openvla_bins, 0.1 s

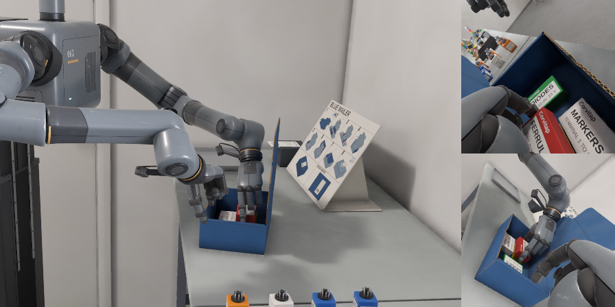R -48 121 1239, 20 88 43, 35 -48 81, 32, tips 16 13 123, 26 79 125, 6 44 75, -13 40 67. L 48 159 1515, 10 96 26, 6 -27 96, 64, tips 17 8 123, 28 -101 125, 6 -44 75, -13 -40 66. Base. Camera 600, 5 -96 -27

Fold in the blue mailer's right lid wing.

129 128 128 129 129 130 87 128 128 128 128 128 128 128 128 128 128 128 128 128 126 128 128 128 128 166 128 126 128 128 128 128 128 128 128 128 128 128 128 128 128
